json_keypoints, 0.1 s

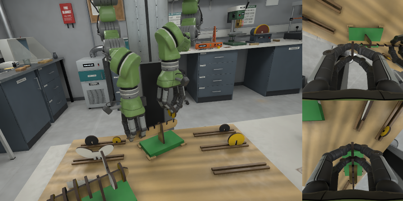R 499 -107 100, 1 0 -100, -91 -41 -1, 0, tips 18 -7 146, 18 8 146, -18 8 146, -18 -8 146. L 428 37 159, -1 0 -100, 41 -91 -1, 0, tips 18 7 146, 18 -8 146, -18 -8 146, -18 8 146. Base. Camera 1011 -63 442, -92 4 -39, 7 99 -8
{"right": {"points": [497.8, -107.0, 220.4, 508.1, -103.0, 100.5, 489.8, -111.2, 100.3], "thumb": [18.4, -7.4, 145.5], "index": [18.4, 8.0, 145.8], "middle": [-18.4, 7.9, 145.8], "ring": [-18.4, -7.5, 145.7]}, "left": {"points": [428.4, 36.5, 278.6, 431.8, 28.0, 158.6, 423.6, 46.2, 158.7], "thumb": [18.2, 7.3, 145.7], "index": [18.4, -8.0, 146.3], "middle": [-18.4, -7.5, 146.2], "ring": [-18.4, 7.8, 145.9]}, "base": [0.0, 0.0, 0.000]}

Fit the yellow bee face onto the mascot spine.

{"right": {"points": [498.3, -107.2, 220.5, 508.3, -102.9, 100.6, 490.1, -111.1, 100.4], "thumb": [18.4, 16.6, 131.5], "index": [18.4, -27.3, 122.1], "middle": [-18.4, -26.9, 122.0], "ring": [-18.4, 27.3, 122.0]}, "left": {"points": [434.3, 39.3, 269.9, 437.4, 30.2, 149.8, 429.3, 48.5, 149.9], "thumb": [18.2, -17.4, 130.7], "index": [18.4, 28.3, 121.1], "middle": [-18.4, 27.7, 122.0], "ring": [-18.4, -26.9, 122.1]}, "base": [0.1, 0.1, 0.000]}
